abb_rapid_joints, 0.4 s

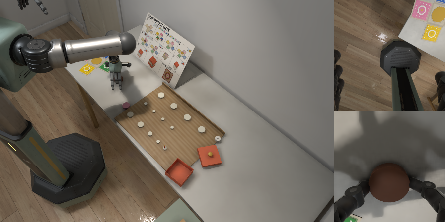R joints 82 46 -116 100 -60 -10 -64, 473 -272 20, 0 0 -100, -90 -43 0, 52, tips 0 -36 145, 23 89 140, 0 34 147, -23 87 140. L joints 131 39 -108 118 -83 32 -104, 449 183 396, 0 0 -100, 0 -100 0, 126, tips 0 76 145, 23 -74 147, 0 -74 147, -23 -74 147. Torso joints 810. Base. Camera -424 -1011 1252, 53 23 -82, 42 -91 1
T_ROB_R: MoveAbsJ [82.2,46.3,-115.7,99.6,-59.8,-10.4,-63.9], vmax, fine, tool0;
T_ROB_R: g_MoveTo 52.2;
T_ROB_R: Set_thumb [0.0,-36.1,144.7];
T_ROB_R: Set_index [23.0,88.6,140.0];
T_ROB_R: Set_middle [0.0,33.8,146.6];
T_ROB_R: Set_ring [-23.0,87.3,140.3];
T_ROB_L: MoveAbsJ [131.2,39.2,-108.1,118.0,-83.5,31.8,-104.4], vmax, fine, tool0;
T_ROB_L: g_MoveTo 126.1;
T_ROB_L: Set_thumb [0.0,75.7,144.9];
T_ROB_L: Set_index [23.0,-74.1,146.5];
T_ROB_L: Set_middle [0.0,-74.1,146.5];
T_ROB_L: Set_ring [-23.0,-74.1,146.5];
Set_torso [809.7];
Set_base [0.0,0.0,0.0];

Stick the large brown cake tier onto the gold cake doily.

T_ROB_R: MoveAbsJ [86.6,47.0,-115.2,103.4,-63.5,-8.5,-61.3], vmax, fine, tool0;
T_ROB_R: g_MoveTo 37.2;
T_ROB_R: Set_thumb [0.0,-31.7,144.2];
T_ROB_R: Set_index [23.0,84.1,142.0];
T_ROB_R: Set_middle [0.0,26.3,145.1];
T_ROB_R: Set_ring [-23.0,83.4,142.7];
T_ROB_L: MoveAbsJ [131.6,39.1,-108.0,117.7,-83.8,32.3,-104.7], vmax, fine, tool0;
Set_torso [805.7];
Set_base [0.2,0.0,0.0];
